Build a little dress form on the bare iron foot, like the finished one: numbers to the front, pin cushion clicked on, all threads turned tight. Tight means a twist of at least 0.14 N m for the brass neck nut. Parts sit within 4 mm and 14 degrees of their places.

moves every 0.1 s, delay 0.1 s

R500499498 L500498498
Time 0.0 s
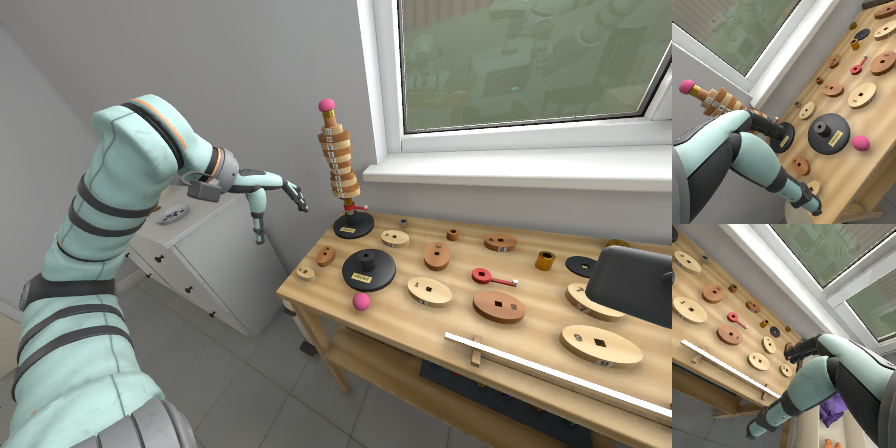C534 R546551266499600496568503573080t513490603i518589604m503590605e591500205 L465551329500600500435500424081t513510603i518411604m503410605e388546302 E542521

hold
R500498499
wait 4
B505501506
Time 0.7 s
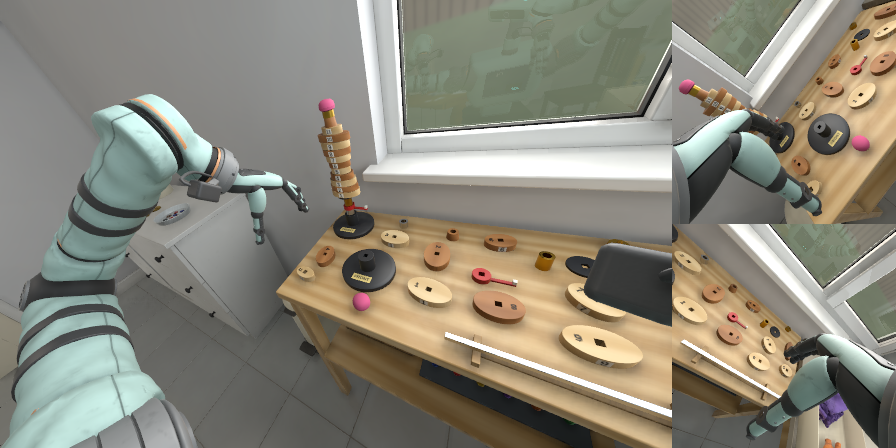C534 R546550266499600496568503573080t513490603i518589604m503590605e590500205 L465551329500600500435500424081t513510603i518411604m503410605e388546302 E542521

B517503520
R501500501 B531505537
B540507548
B542508549
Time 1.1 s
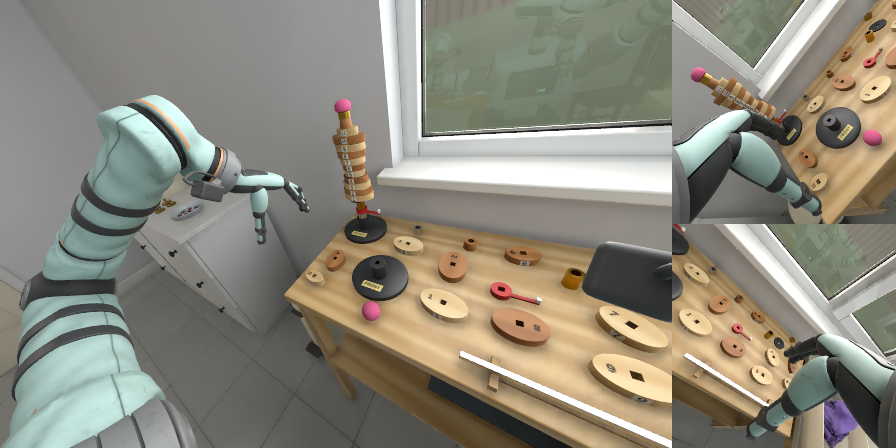C534 R547551267500600496568503573080t513490603i518589604m503590605e590501203 L466551330500600500435500424081t513510603i518411604m503410605e390547304 E542521

B535507541
B521504525
hold
hold
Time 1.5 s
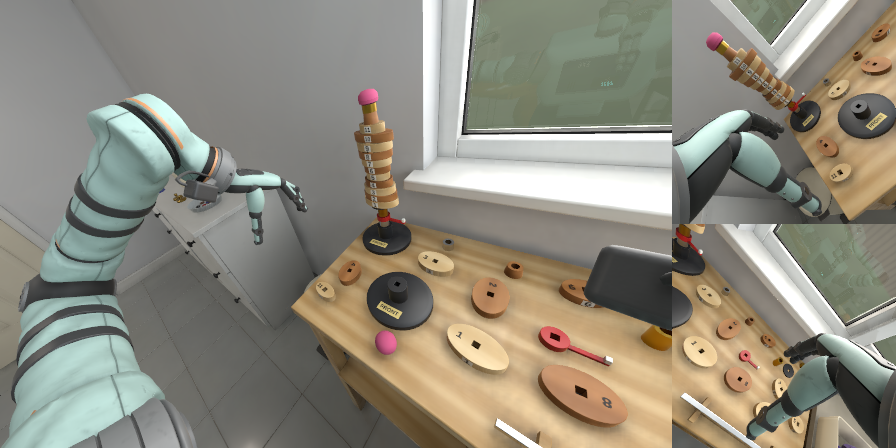C535 R546551265499600495568504573080t513490603i518589604m503590605e589500202 L464551328500600499435499424081t513510603i518411604m503410605e387546299 E542521

hold
hold
hold
L501500502
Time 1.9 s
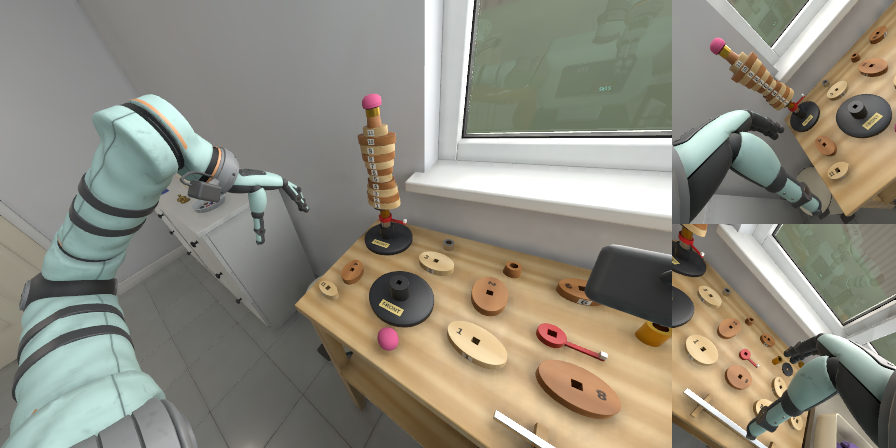C534 R547551266499600496568503573080t513490603i518589604m503590605e591501206 L465551330500600500435500424081t513510603i518411604m503410605e388547303 E542521

hold
hold
hold
hold
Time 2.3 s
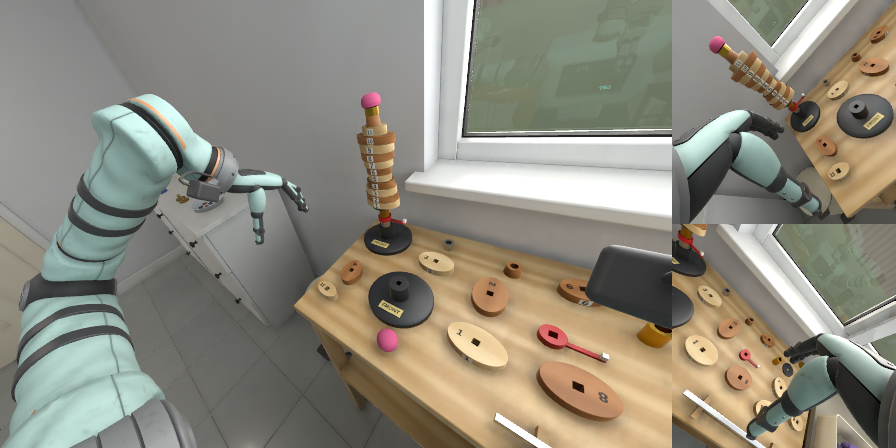C534 R546550266499600496568503573080t513490603i518589604m503590605e591500205 L465550329500600500435500424081t513510603i518411604m503410605e388547302 E542521

E500496
E500482
E500460
E500433
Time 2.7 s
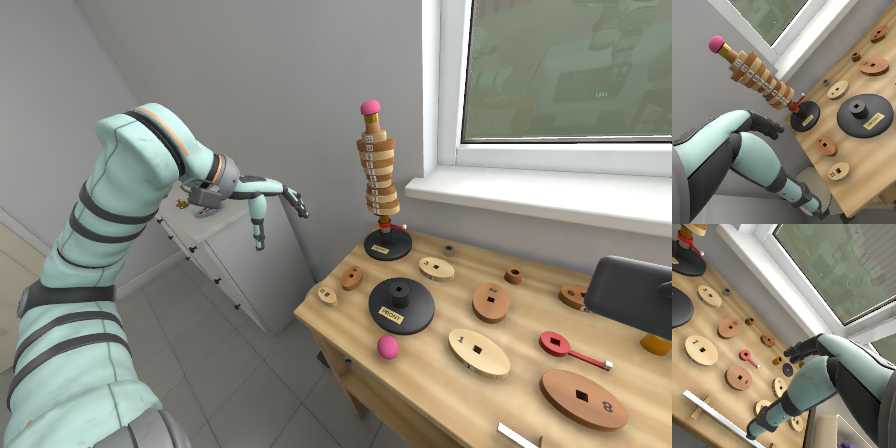C532 R546551266499600496568503573080t513490603i518589604m503590605e590501205 L465552329500600500435500424081t513510603i518411604m503410605e388547302 E542518

E500406
E500382
E500362
E454392
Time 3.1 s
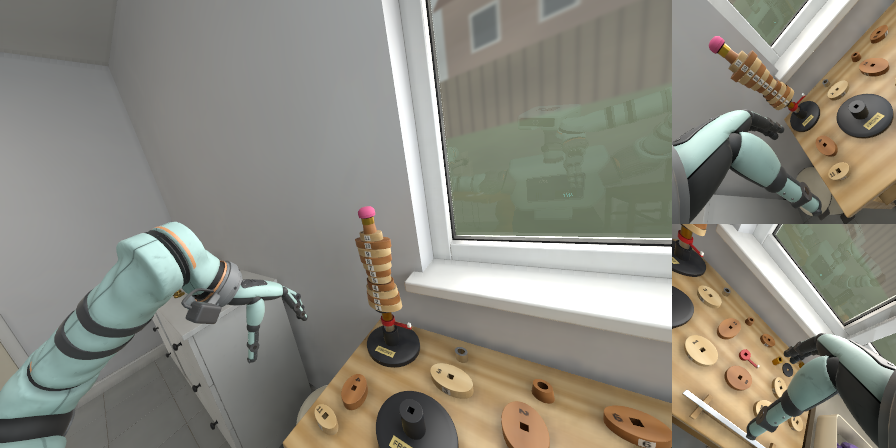C509 R544561265499600496568503573080t513490603i518589604m503590605e588511204 L463561329500600500435500424081t513510603i518411604m503410605e386557302 E542494

E398436
E354474
E351506
E400561
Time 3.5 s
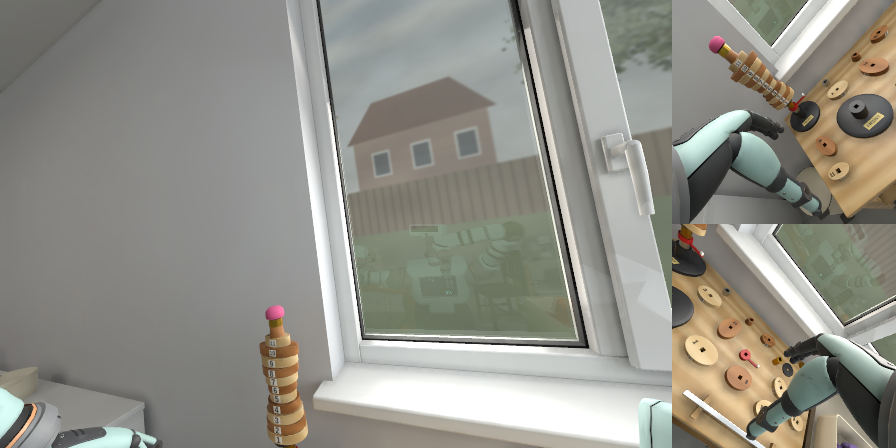C496 R525566281501600496533503594080t513490603i518589604m503590605e590516243 L425566307500600500471500404081t513510603i518411604m503410605e365562252 E518477

E449603
E482622
E495614
E499593
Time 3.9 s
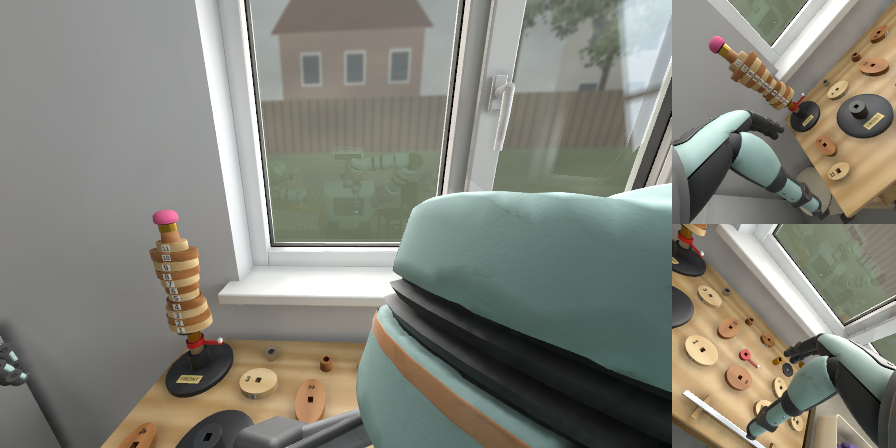C520 R512556284502600496509503600080t513490603i518589604m503590605e584506263 L409556285500600500495500400081t513510603i518411604m503410605e365552217 E503501

E500566
E500538
hold
hold
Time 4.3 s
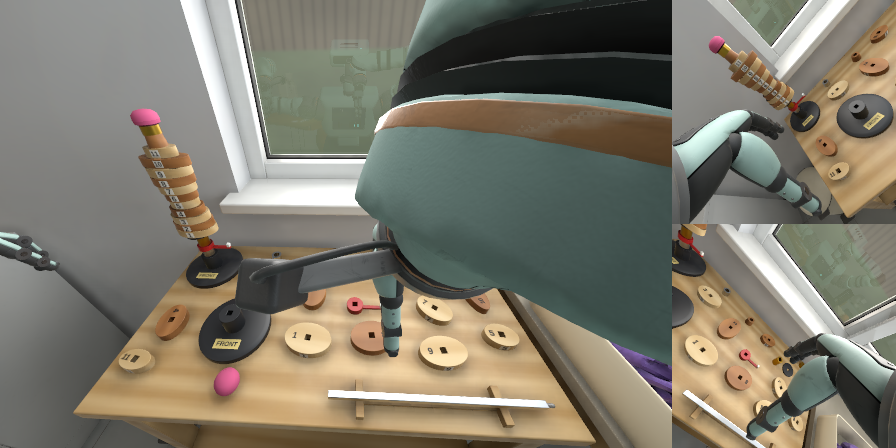C537 R512550286502600496509503600080t513490603i518589604m503590605e584500264 L409550286500600500495500400081t513510603i518411604m503410605e365546218 E503517

hold
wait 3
R501498499 L501497498
R501493498e500495497 L501493498e500494499
R501486497501500500500e500485493 L501486497501500500500e500485495
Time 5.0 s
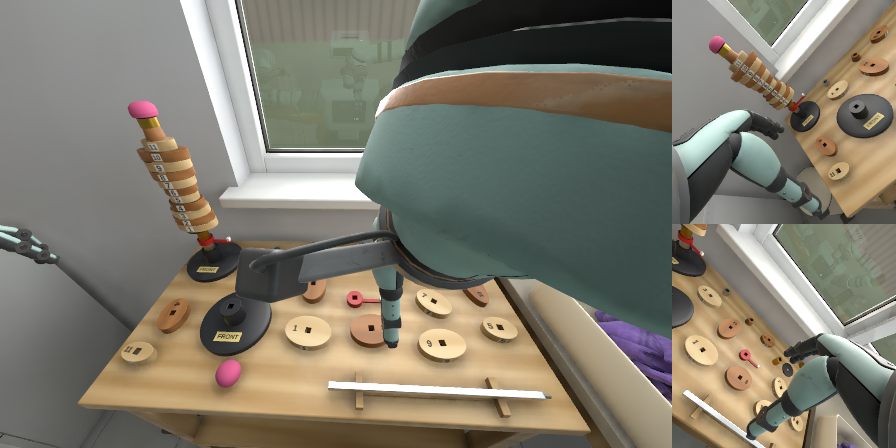C537 R512549286502600496509503600080t513490603i518589604m503590605e584500264 L409550286500600500495500400081t513510603i518411604m503410605e365546218 E503518

R501479496e499477490 L501479496e500475492
R501474496e499474489 L501474495e500469492
R501473497e499474490 L501472497e501468495
R501475499e499475491 L501474500e501468495
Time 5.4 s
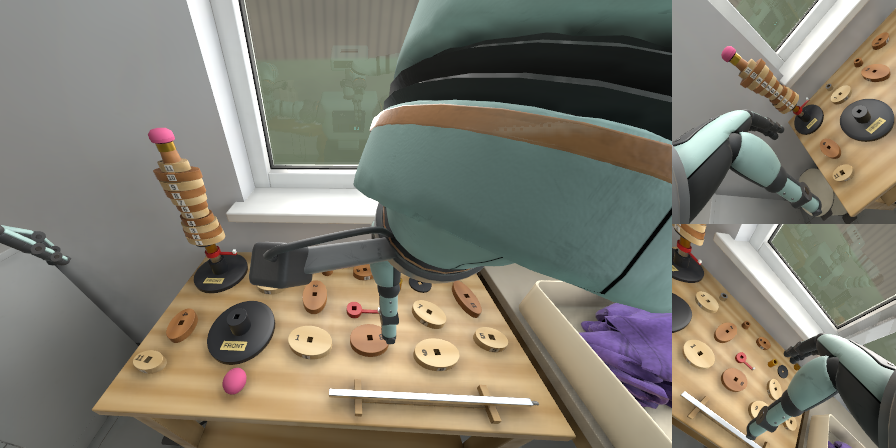C535 R513550290502600498509502600080t513490603i518589604m503590605e585500265 L409551291500600501495501400081t513510603i518411604m503410605e365546220 E503518

R501477501e499476491 L501477500e501469493
R501481501e499479493 L501480499e501473493
R501482499501500500500e499480494 L501480499501500500500e500475494
R501481499e499479494 L501480499e501474495
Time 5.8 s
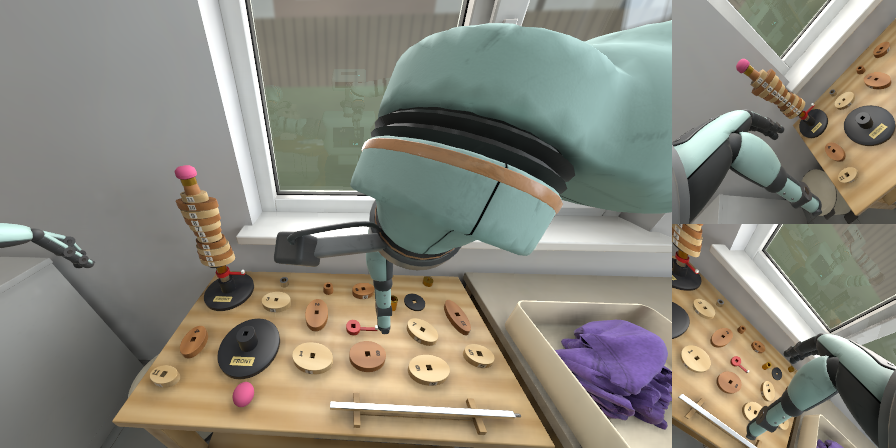C531 R513553298502600497509503600080t513490603i518589604m503590605e585501268 L410554299500600500495500400081t513510603i518411604m503410605e366545226 E503518

R501479499e499478493 L501479499e501471495
R501480499e499479494 L501479500e501471495
R501480500e499479494 L501480500e501471496
R501481501499500501500e499479494 L501480500500500500500e501471496
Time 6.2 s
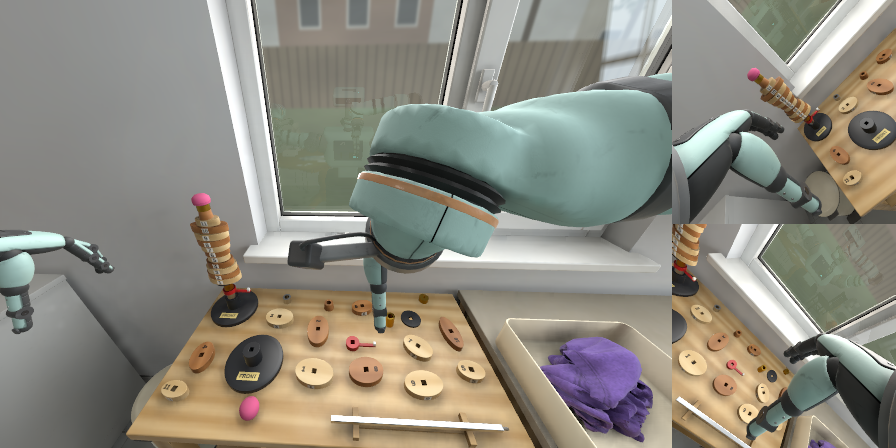C528 R513557305502600498509502600080t513490603i518589604m503590605e585504272 L410557306500600501494501400081t513510603i518411604m503410605e367545230 E503518

R502484501e499480495 L501483500e501472496
R502489500e498484498 L501489500499500500500e501477497
R501496500500500500500 L501496500e501489500
hold
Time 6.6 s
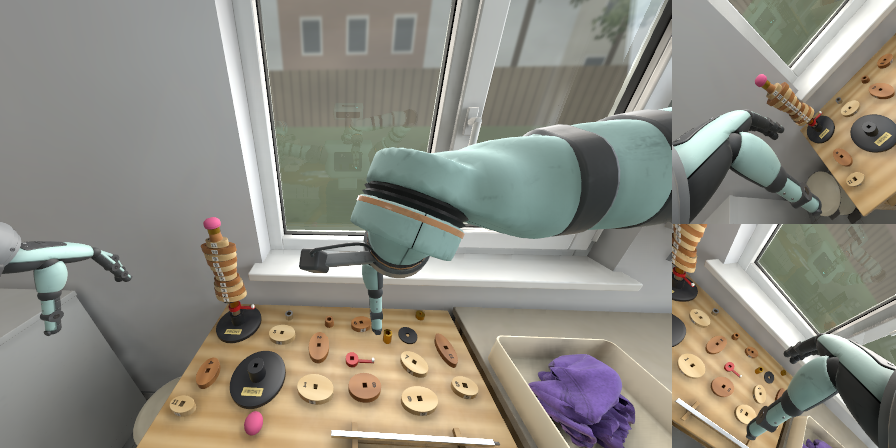C526 R514562312502600497509503600080t513490603i518589604m503590605e584506276 L411562313500600500494500400081t513510603i518411604m503410605e367545235 E503518

hold
hold
hold
B501500500
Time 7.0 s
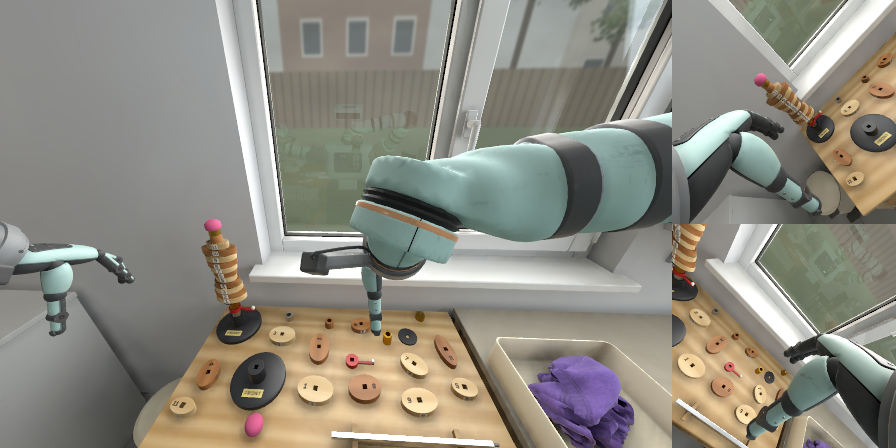C526 R514562312502600496509503599080t513490603i518589604m503590605e584506276 L411562313500600499494499400081t513510603i518411604m503410605e367545234 E503518

B509500500
B523500501
B536499501
B541499501
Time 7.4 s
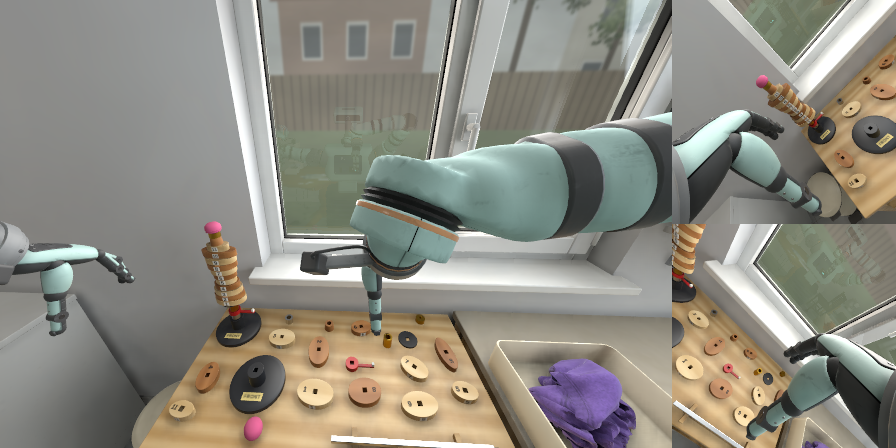C525 R514561313502600498509502600080t513490603i518589604m503590605e584507280 L411562314500600501494501400081t513510603i518411604m503410605e368545238 E503518

B536499501
B523500501
hold
hold
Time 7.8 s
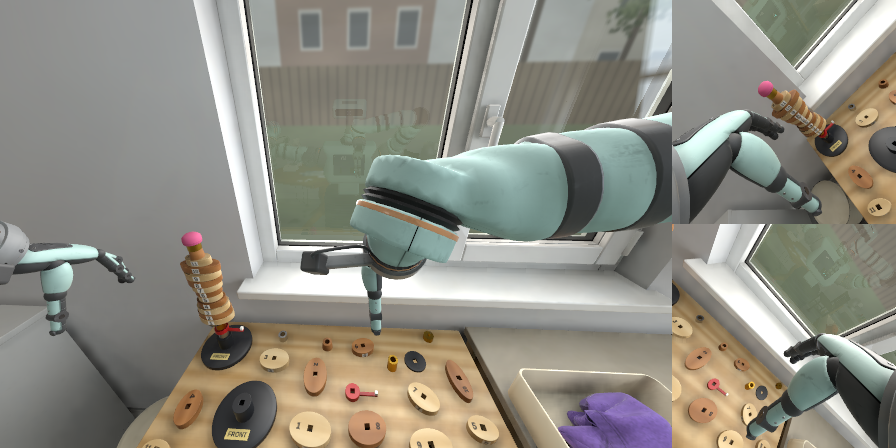C526 R514563311502600495510505599080t513490603i518589604m503590605e584506271 L411563312500600498495498400081t513510603i518411604m503410605e367544230 E503518

hold
L502498499
hold
hold
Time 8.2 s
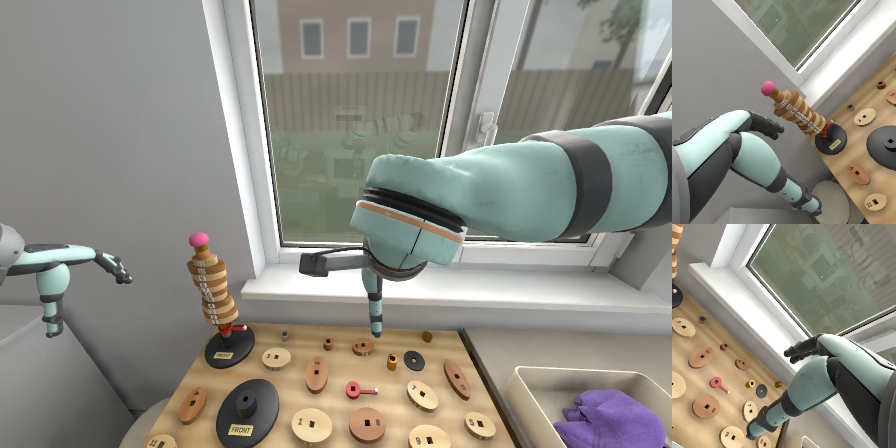C525 R514561312502600497509502600080t513490603i518589604m503590605e585507278 L411562313501600501494501400081t513510603i518411604m503410605e368545237 E503518

hold
hold
hold
hold
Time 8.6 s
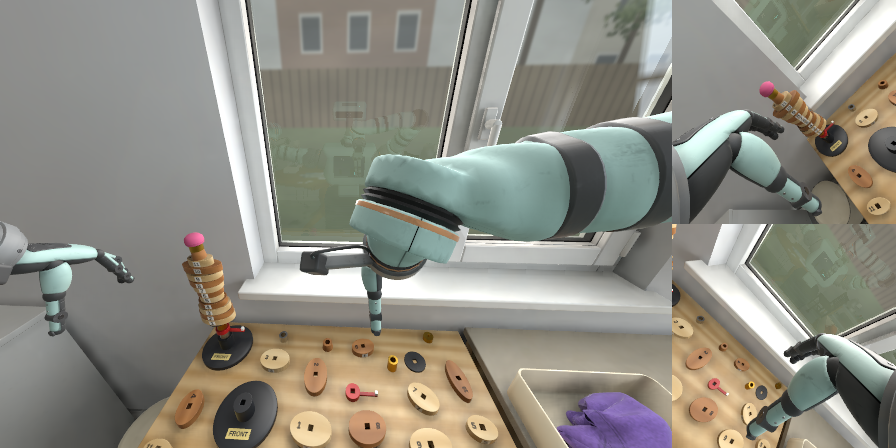C526 R514562312502600496509504599080t513490603i518589604m503590605e584506275 L411562313500600499494500400081t513510603i518411604m503410605e367545234 E503518

L498515502t500496501i500504501m500504500
L494533506t500490501i500510501m500510500
L492546507t500489501i500512501m500512500
L494553506t500487500i500512500m500512500
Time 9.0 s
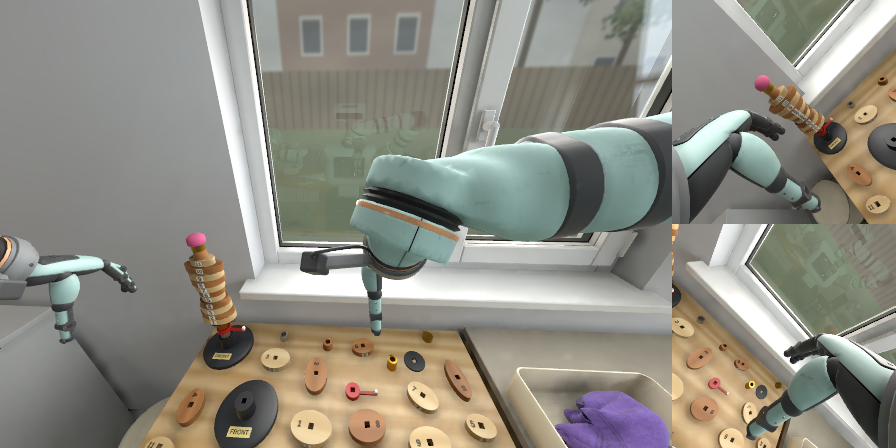C526 R514562312502600497509503600080t513490603i518589604m503590605e584506276 L409569314500600500494500400078t513506604i518416605m503415605e366548234 E503518

L498556504t500489500i500511500m500512500
L503557502t500489500i500511500m500512500
L510556501t500487500i500511500m500512500
L517554500t500488500i500511500m500511500e501501513
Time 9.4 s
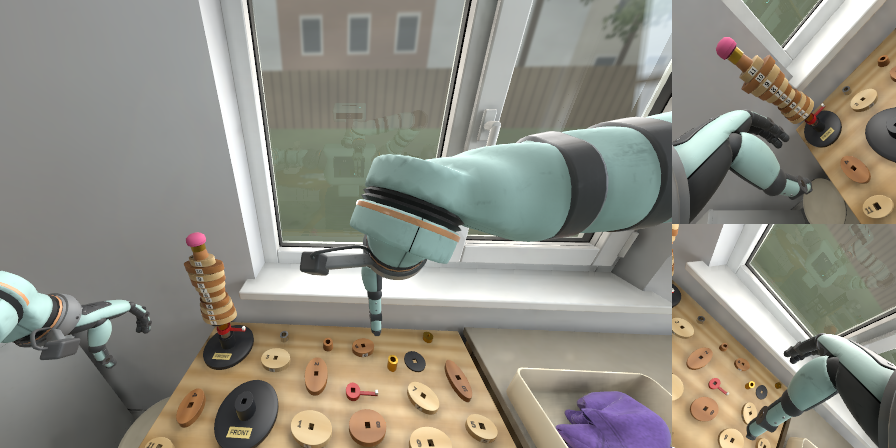C526 R514562312502600497509503600080t513490603i518589604m503590605e585506276 L408595317500600499494499400049t513492605i518431606m504430605e366555232 E503518

L526550497t500493499i500505499m500502499e501512520
L535544493t500501500i500502500m500501500e503538522
L544537491t500498500i500502500m500503500e506558524
L550530489t501491499i500507499m500504500e513563526
